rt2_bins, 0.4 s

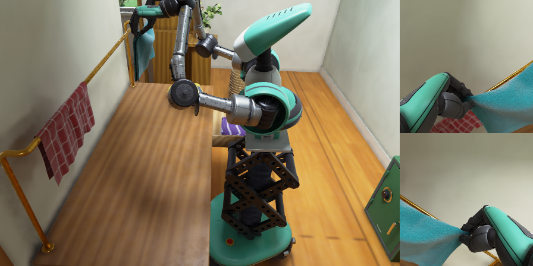R 543 -165 1402, 47 4 -88, 88 7 48, 0, tips 16 39 124, 22 54 127, 4 52 126, -12 51 120, -28 49 109. L 524 71 1403, 46 5 -88, -88 -7 -47, 0, tips 20 -40 124, 24 -56 127, 4 -49 125, -12 -46 119, -28 -49 110. Base. Camera 154 1116 1737, 10 -80 -59, -99 -14 2

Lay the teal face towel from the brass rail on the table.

0 128 128 128 128 128 128 255 128 128 128 128 128 128 128 128 128 128 128 128 128 128 128 128 128 128 128 128 128 255 128 128 128 128 128 128 128 128 128 128 128 128 128 128 128 74 126 126
